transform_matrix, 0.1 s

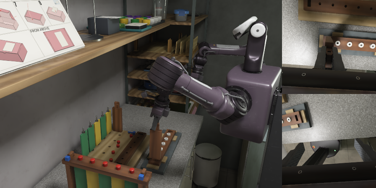R 440 -345 232, 5 29 -95, 11 -95 -29, 110. L 412 180 231, 22 6 -97, 22 -98 -1, 12. Base. Camera -130 1121 828, 51 -78 -37, -84 -55 0
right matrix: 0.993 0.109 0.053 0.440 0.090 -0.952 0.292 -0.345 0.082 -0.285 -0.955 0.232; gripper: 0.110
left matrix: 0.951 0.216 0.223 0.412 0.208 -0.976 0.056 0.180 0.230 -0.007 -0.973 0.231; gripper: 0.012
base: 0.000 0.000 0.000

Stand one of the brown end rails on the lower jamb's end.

right matrix: 0.993 0.109 0.052 0.440 0.090 -0.952 0.292 -0.345 0.082 -0.285 -0.955 0.232
left matrix: 0.951 0.215 0.221 0.412 0.209 -0.977 0.053 0.181 0.227 -0.005 -0.974 0.216; gripper: 0.000
